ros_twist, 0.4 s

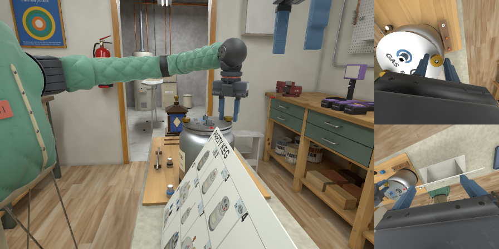R 766 -121 1222, 0 0 -100, 0 -100 0, 110. L 724 204 1017, 0 0 -100, 91 -43 0, 37. Base. Camera 598 -499 1189, -2 96 -27, 100 2 1

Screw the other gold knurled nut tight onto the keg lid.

right_twist: {linear: {x: 0.000, y: 0.000, z: 0.000}, angular: {x: 0.00, y: 0.00, z: 0.00}}
right_gripper: {position: 0.110}
left_twist: {linear: {x: -0.001, y: 0.001, z: 0.001}, angular: {x: 0.02, y: -0.01, z: 2.10}}
left_gripper: {position: 0.037}
cmd_vel: {linear: {x: 0.000, y: 0.000}, angular: {z: 0.000}}
